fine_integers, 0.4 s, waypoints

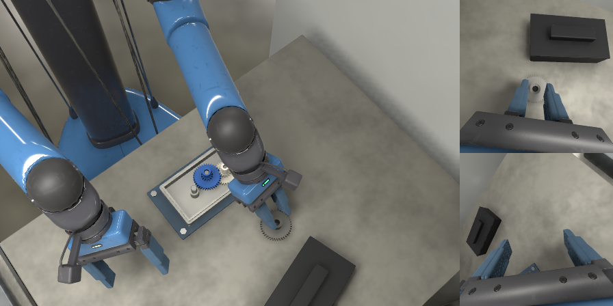R 548 -27 124, 50 21 -84, -23 -91 -36, 94. L 538 245 61, 49 20 -85, 38 -93 0, 30. Base. Camera 762 52 981, -37 16 -91, 40 92 0
54794,-2697,12351,-27201,4530,-6899,9400,53818,24460,6050,-28670,-5585,-8216,2957,0,0,0

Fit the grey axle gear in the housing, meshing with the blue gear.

54814,-2691,12343,-27198,4532,-6893,9400,54709,24777,2771,-28671,-5582,-8219,4957,3,7,1
